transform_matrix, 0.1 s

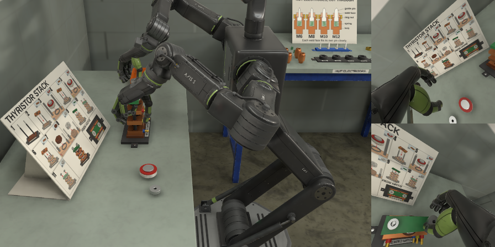R 448 -31 196, 2 7 -100, 91 -42 -1, 39, tips 18 18 125, 21 72 126, 4 72 125, -12 72 122, -28 74 110. L 403 296 221, 0 0 -100, -100 3 0, 46, tips 15 -16 124, 24 -77 125, 6 -77 125, -10 -40 66, -22 -39 60. Base. Camera 291 1220 755, -3 -86 -51, -100 3 2
right matrix: 0.420 0.907 0.018 0.448 0.905 -0.420 0.072 -0.031 0.073 -0.014 -0.997 0.196; gripper: 0.039; thumb: 0.018 0.018 0.125; index: 0.021 0.072 0.126; middle: 0.004 0.072 0.125; ring: -0.012 0.072 0.122; little: -0.028 0.074 0.110
left matrix: -0.034 -0.999 -0.005 0.403 -0.999 0.034 0.000 0.296 0.000 0.005 -1.000 0.221; gripper: 0.046; thumb: 0.015 -0.016 0.124; index: 0.024 -0.077 0.125; middle: 0.006 -0.077 0.125; ring: -0.010 -0.040 0.066; little: -0.022 -0.039 0.060
base: 0.000 0.000 0.000

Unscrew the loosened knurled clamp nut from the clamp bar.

right matrix: 0.421 0.907 -0.013 0.439 0.907 -0.421 -0.005 -0.043 -0.010 -0.009 -1.000 0.196; gripper: 0.036; thumb: 0.014 0.022 0.124; little: -0.028 0.075 0.110
left matrix: -0.034 -0.999 -0.005 0.402 -0.999 0.034 0.000 0.297 0.001 0.005 -1.000 0.221; middle: 0.006 -0.076 0.125; little: -0.021 -0.039 0.060
